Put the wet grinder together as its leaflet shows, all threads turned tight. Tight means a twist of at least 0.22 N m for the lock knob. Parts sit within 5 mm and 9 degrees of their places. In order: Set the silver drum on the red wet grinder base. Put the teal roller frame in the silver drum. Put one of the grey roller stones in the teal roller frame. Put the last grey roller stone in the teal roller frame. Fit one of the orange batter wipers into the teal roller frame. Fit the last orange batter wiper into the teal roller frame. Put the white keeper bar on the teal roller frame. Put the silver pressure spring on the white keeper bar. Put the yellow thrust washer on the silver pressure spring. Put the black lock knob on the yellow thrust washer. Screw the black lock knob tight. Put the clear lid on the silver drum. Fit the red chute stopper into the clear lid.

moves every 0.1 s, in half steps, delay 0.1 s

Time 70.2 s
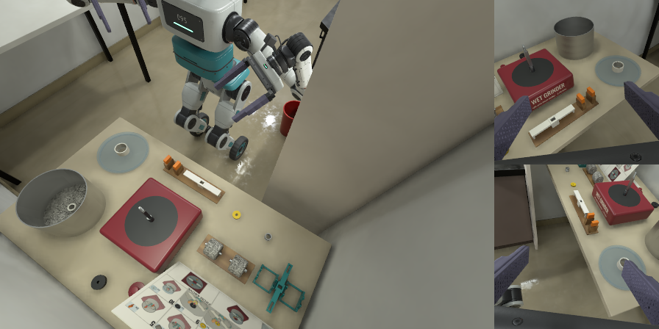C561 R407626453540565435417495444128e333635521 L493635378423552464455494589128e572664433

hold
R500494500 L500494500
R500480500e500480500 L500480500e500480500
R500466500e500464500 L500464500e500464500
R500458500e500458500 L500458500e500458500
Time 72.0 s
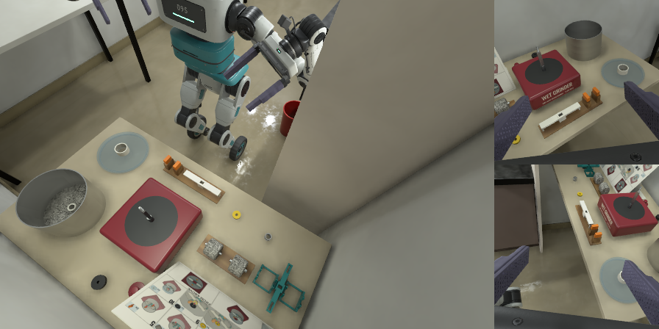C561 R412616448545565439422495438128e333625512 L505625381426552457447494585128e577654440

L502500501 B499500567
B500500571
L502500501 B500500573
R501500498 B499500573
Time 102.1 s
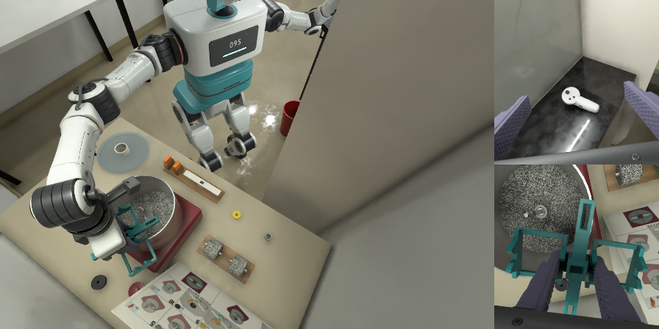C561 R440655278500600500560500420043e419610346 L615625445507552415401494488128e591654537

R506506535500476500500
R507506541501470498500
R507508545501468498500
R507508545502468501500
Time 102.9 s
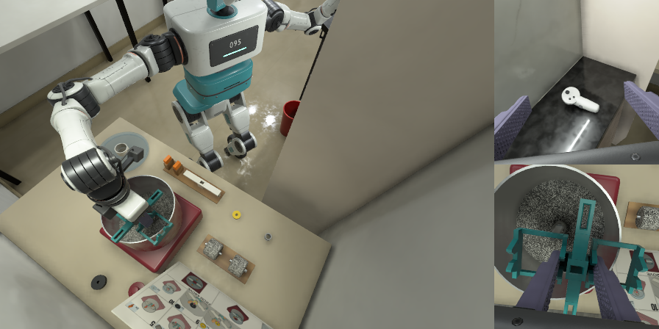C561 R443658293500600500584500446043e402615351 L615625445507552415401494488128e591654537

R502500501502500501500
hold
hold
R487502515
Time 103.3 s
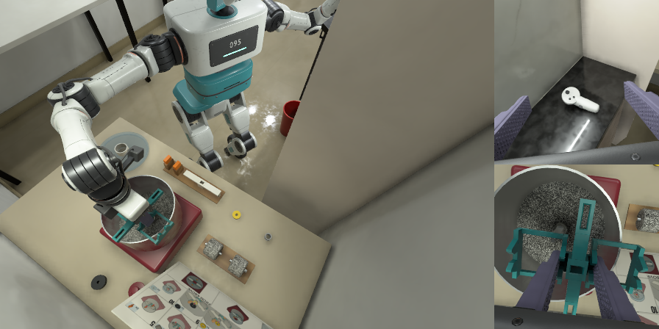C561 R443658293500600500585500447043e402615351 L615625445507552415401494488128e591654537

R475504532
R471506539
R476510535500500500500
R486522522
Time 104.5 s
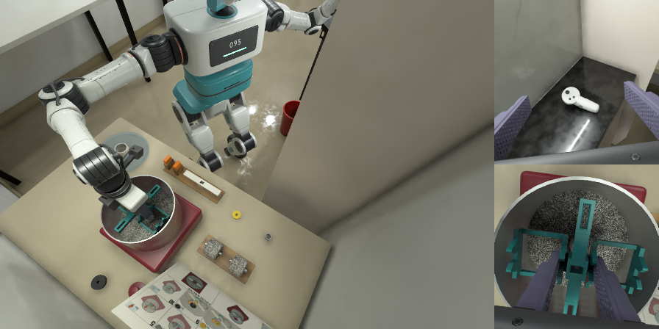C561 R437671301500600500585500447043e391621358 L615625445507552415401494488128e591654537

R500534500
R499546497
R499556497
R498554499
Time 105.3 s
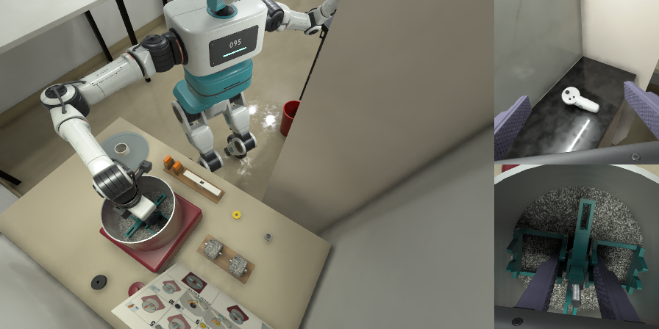C561 R437689302500600500585500447043e389625359 L615625445507552415401494488128e591654537

hold
hold
R498504499500500500514
hold
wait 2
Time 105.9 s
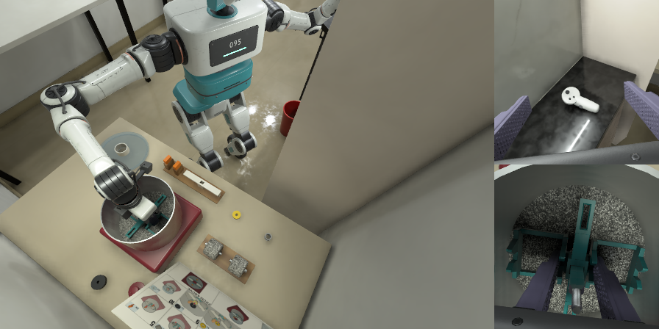C561 R437690302500600500585500447043e388625359 L615625445507552415401494488128e591654537

hold
hold
R500484500
R500458500
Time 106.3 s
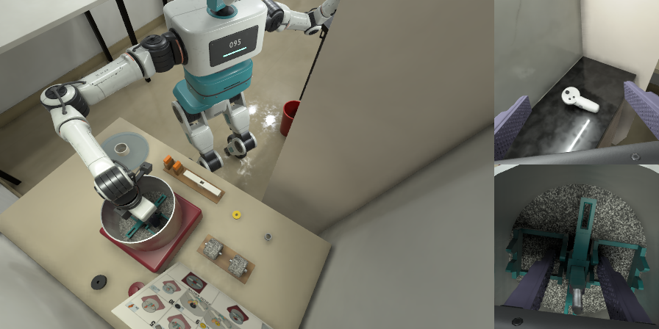C561 R437690302500600500585500447057e388626359 L615625445507552415401494488128e591654537

R503432499
R503410499e514476492
R500400500
R499396502
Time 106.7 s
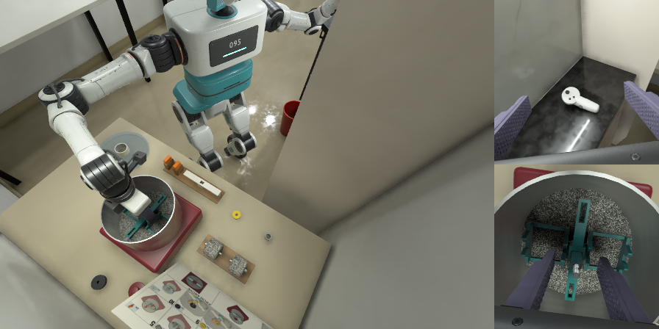C561 R437677301500600500585500447057e390623358 L615625445507552415401494488128e591654537

R499410502
R500428500
R500454500
R500482500
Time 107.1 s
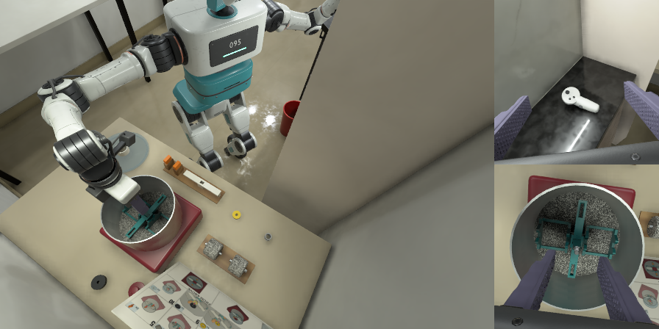C561 R437656302500600500585500447057e393618356 L615625445507552415401494488128e591654537

R500498500
hold
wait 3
R501502498
hold
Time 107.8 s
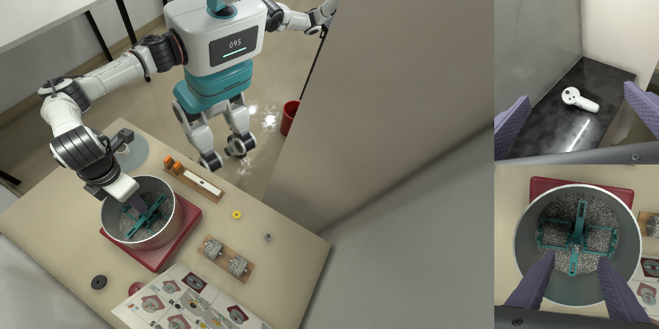C561 R437655302500600500585500447057e394617356 L615625445507552415401494488128e591654537

R501500498
hold
hold
B501500500
B509500496
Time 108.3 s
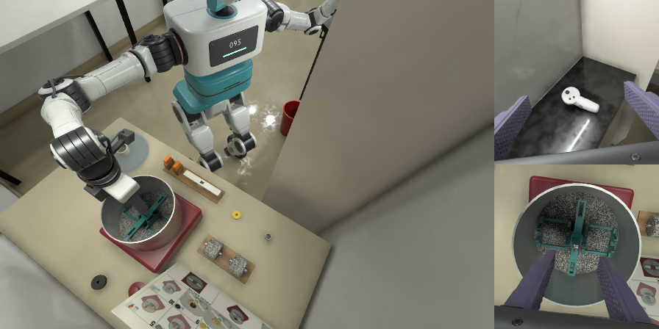C561 R437655301500600500585500447057e394617356 L615625445507552415401494488128e591654537

B523500488
B537499479
R502504497 B549499473
B555499470
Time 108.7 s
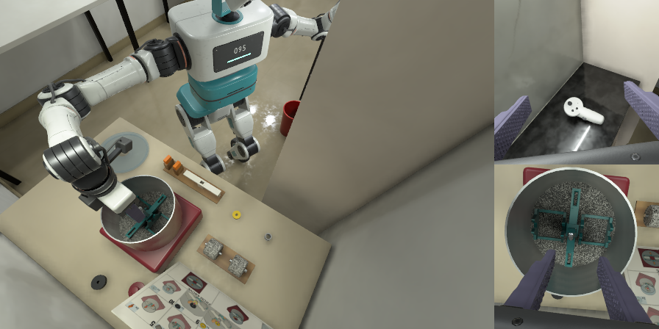C561 R436655294500600499582500443057e396617352 L621625430504552415400494492128e598654526

B555499470
L501500498 B550498472
R497500501 B541499477
B528499485
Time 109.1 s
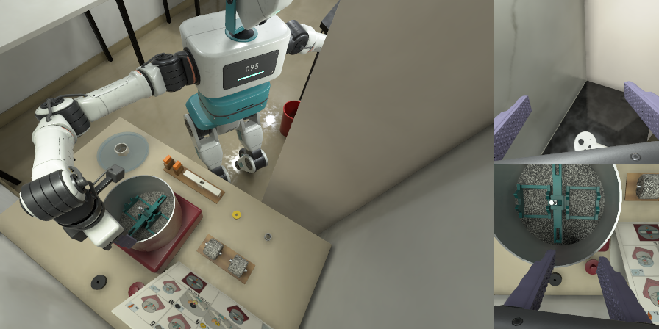C561 R435655279500600500577500436057e399617340 L630625397496552415400494501128e617654496

R501498503 L499498506 B512500493
hold
L497498505
hold
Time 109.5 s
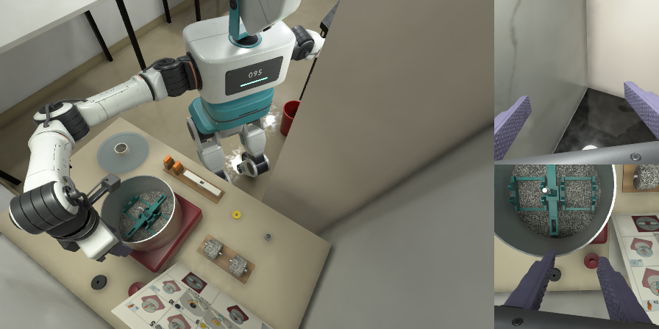C561 R434655276500600500575500434057e400617336 L632625391494552415400494503128e622654485

hold
hold
hold
R522502498500510500527
R546504496500520500500
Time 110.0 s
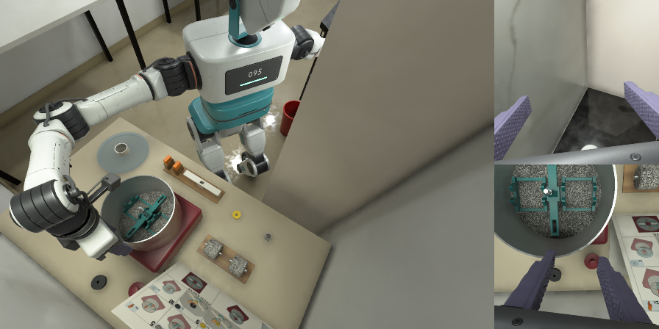C561 R434655276500600500575500434057e400617337 L632625391495552415400494503128e622654486

R566504493500528500500
R577504493500534500500
R582504493500536500500
R582504493500536500500
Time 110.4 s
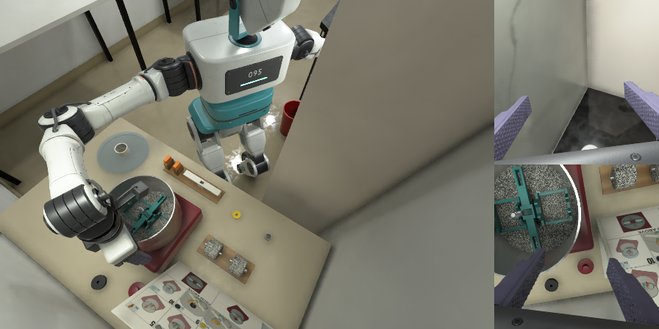C561 R447656275500600500561500421084e406616332 L632625391495552415400494503128e622654486

R583506491498538499500
R580510492499538497500
R577516493501536498500
R573524493500536500500
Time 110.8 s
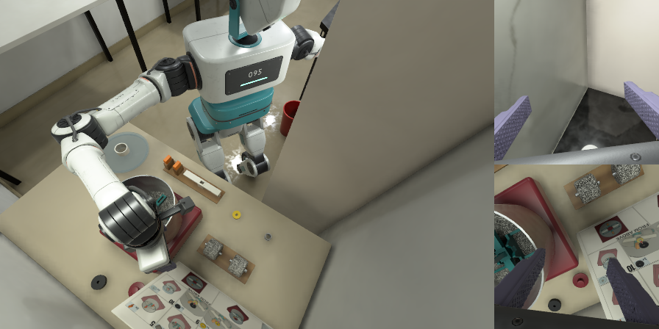C561 R465657273500600500536500407084e417614325 L632625391495552415400494503128e622654486

R568536492500536500500
R566544493498536499500
R563550494498538499500e537508487
R560554495498538499500
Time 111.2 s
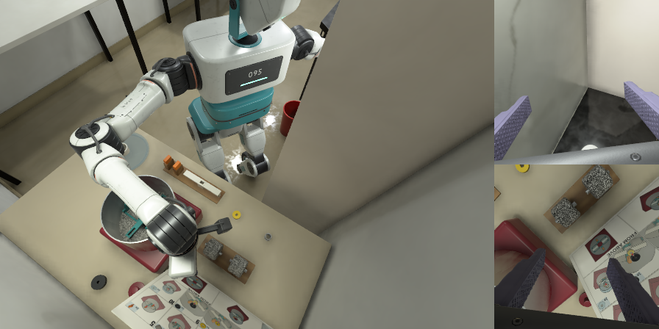C561 R480665271499600500510500400084e427616321 L632625391495552415400494503128e622654486

R560556495498536499500
R558556494501536498500
R558556494501536498500
R560556495498536499500
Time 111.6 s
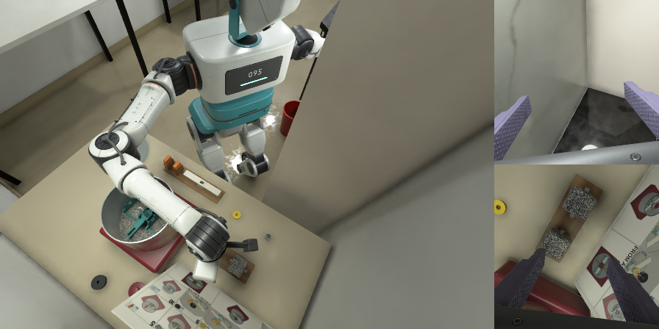C561 R492675270499600500485500401084e436619318 L632625391495552415400494503128e622654486

R560556495498536499500
R558554494498536499500
R547544494498530499500
R534532496500520500500
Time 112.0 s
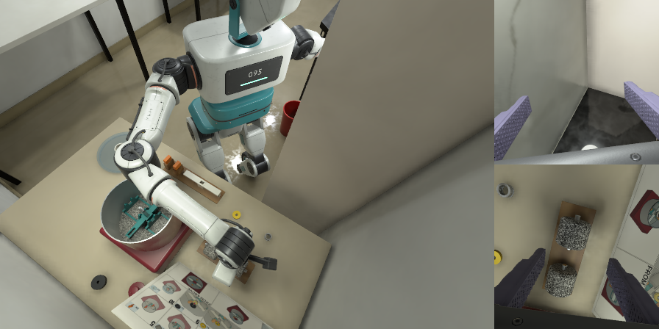C561 R505688269500600500458500409084e448624316 L632625391495552415400494503128e622654486

R519516499500510500500
R507504499
R501498498498500499500
hold
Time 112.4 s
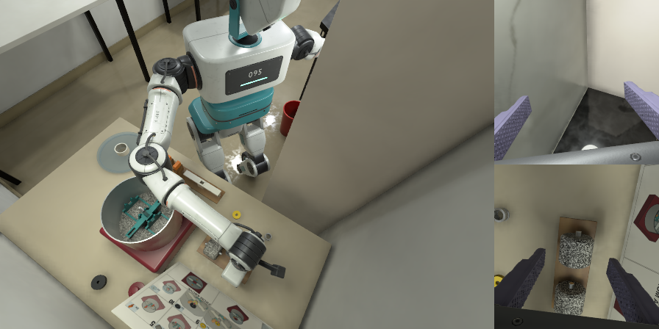C561 R511694268500600500447500415084e453626316 L632625391495552415400494503128e622654486

R498502499
R496518503500494500500
R495536504500490500500
R498548503500492500500
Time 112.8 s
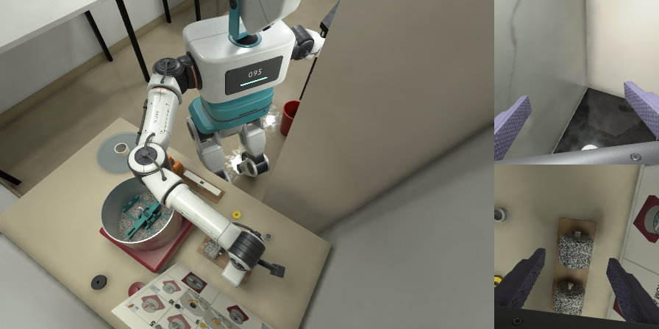C561 R511694268500600500447500415084e452626316 L632625391495552415400494503128e622654486

R499552502500494500500
R500550500
R500546500
R500536500
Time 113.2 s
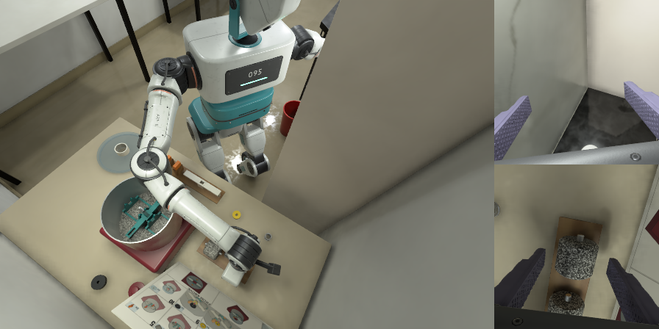C561 R510704269500600500452500412084e452631316 L632625391494552415400494503128e622654486

R500526500
R500514500
hold
hold
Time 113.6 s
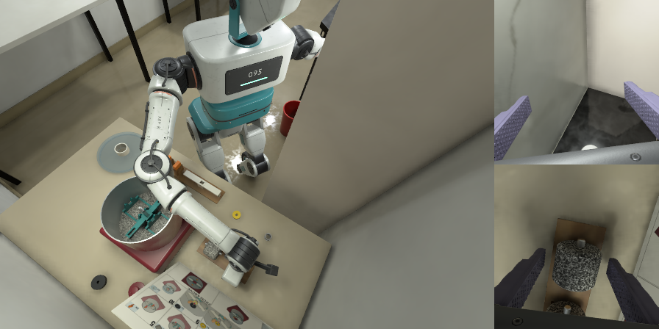C561 R511712269500600500452500412084e453634316 L632625391495552415400494503128e622654486

R500500500500500500460
R500500500500500500460
R500500500500500500460
hold
R500500500500500500460
R500500500500500500460
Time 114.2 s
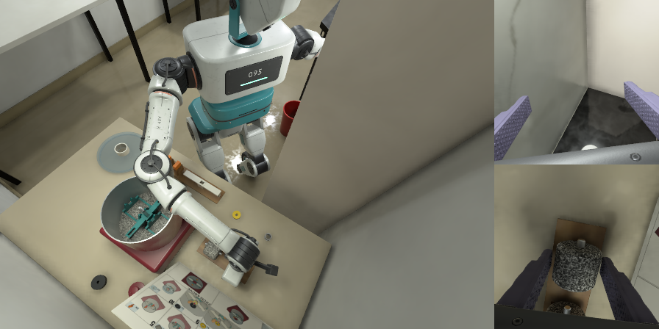C561 R511712269500600500452500412066e453634316 L632625391495552415400494503128e622654486

R500500500500500500490
R500500500500500500490
R500500500500500500490
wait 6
R499500502
hold
hold
R499474502
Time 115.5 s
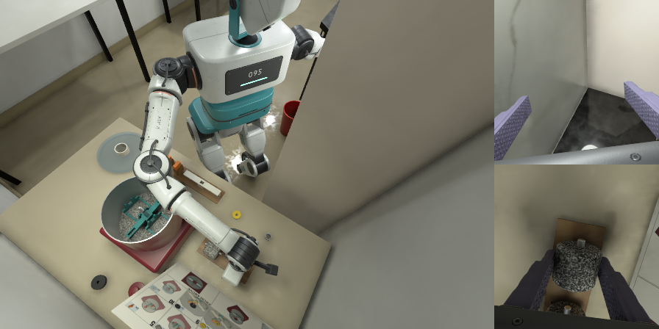C561 R511712269500600500452500412058e453634316 L632625391495552415400494503128e622654486

R495446502
R478424506
R456420512
R438420516501502498500
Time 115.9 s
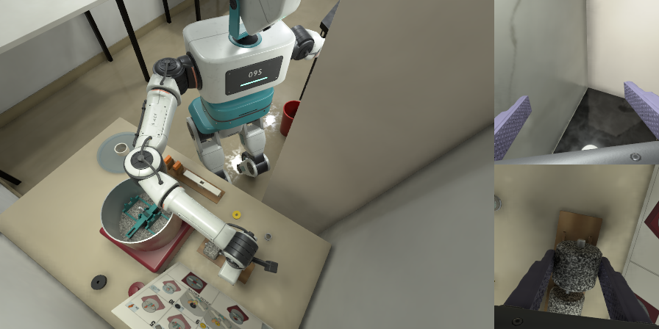C561 R507700270500600499452499412058e449630316 L632625391494552415400494503128e622654486

R432422519
R428424522502502501500
R426424521502502501500e432464519
R426424521500502500500
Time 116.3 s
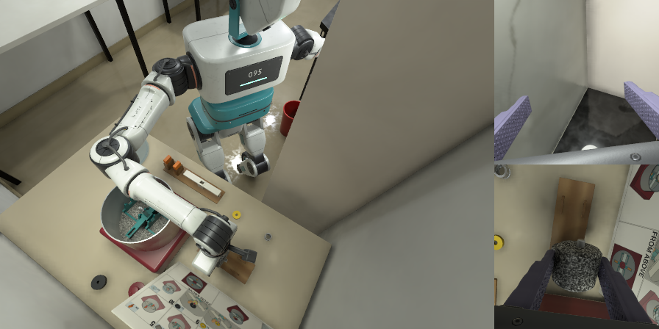C561 R492684274500600500451500413058e433623318 L632625391494552415400494503128e622654486

R426426521500502500500
R428426522502502501500
R427426519502502501500
R427424519502502501500
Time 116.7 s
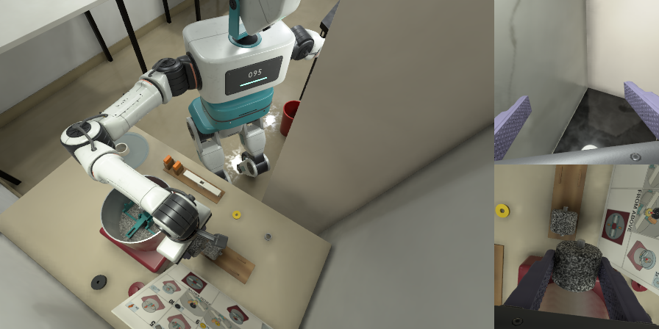C561 R476668279500600500450500414058e419617324 L632625391494552415400494503128e622654486

R426426522
R420438524500502500500
R413454525500504500500
R406478525
